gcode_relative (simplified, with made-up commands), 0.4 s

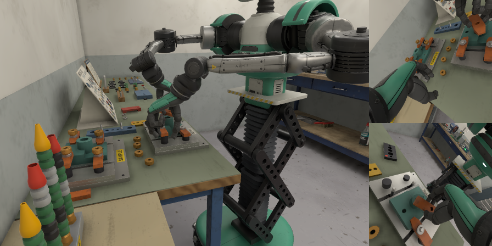R 395 -96 131, -1 0 -100, -97 -25 1, 21, tips 16 28 124, 24 64 125, 6 65 125, -10 43 56, -22 42 51. L 502 120 130, 0 0 -100, -64 77 0, 38, tips 15 -20 124, 23 -73 125, 6 -73 125, -10 -40 66, -21 -39 59. Base. Camera 747 692 381, -45 -83 -33, -88 48 -1

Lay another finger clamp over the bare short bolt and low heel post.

T1 G91 G1 X0.0 Y0.0 Z0.0 A0.0 B0.0 C0.0 S6.1
T2 G91 G1 X0.0 Y0.0 Z0.0 A0.0 B0.0 C0.0 S38.5
M100 (base) 4.9 11.5 -5.9
